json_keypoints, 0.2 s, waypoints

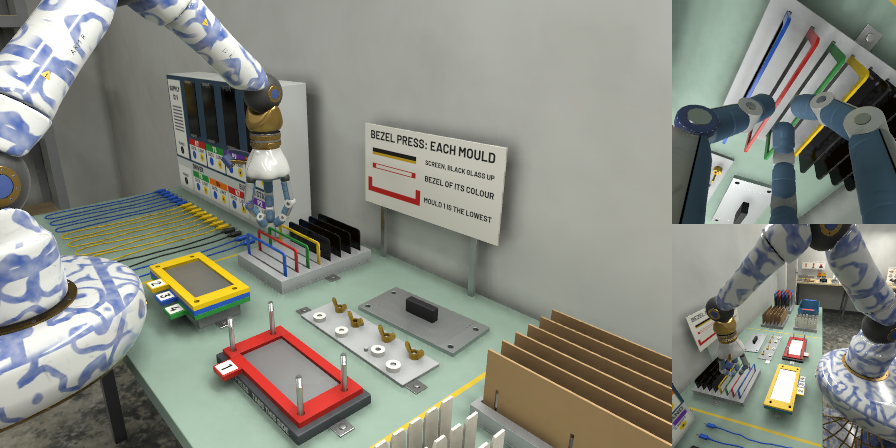R 522 168 115, -1 0 -100, 100 9 -1, 15, tips 0 -16 146, 13 7 146, -13 7 146. Base. Camera 96 -732 473, 51 78 -35, 83 -55 -2
{"arm": {"points": [523.2, 167.9, 234.5, 504.4, 166.4, 114.7, 539.4, 169.5, 114.3], "thumb": [0.0, -16.4, 146.4], "index": [13.0, 7.4, 146.3], "middle": [-13.4, 7.5, 146.3]}, "base": [0.0, 0.0, 0.000]}

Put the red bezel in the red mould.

{"arm": {"points": [522.9, 168.4, 233.3, 504.4, 167.5, 113.4, 539.9, 170.7, 113.2], "thumb": [0.0, -17.2, 146.3], "index": [13.4, 7.0, 146.0], "middle": [-14.1, 7.7, 146.6]}, "base": [-0.1, 0.0, 0.000]}
